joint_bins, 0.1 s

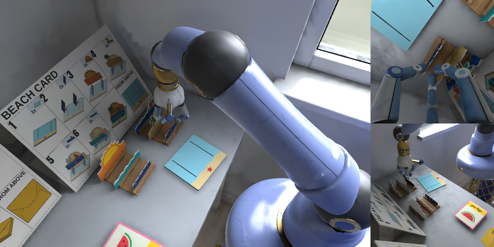R joints -25 47 -38 97 35 49 -47, 552 -27 73, 1 -2 -100, 95 31 0, 13, tips 0 -20 144, 10 6 143, -10 6 143. Torso joints 542. Camera 112 352 796, 43 -43 -79, -71 -70 0

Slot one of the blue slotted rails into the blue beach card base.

128 128 128 128 128 128 128 36 128 122 131 136 133 132 120 133 132 128
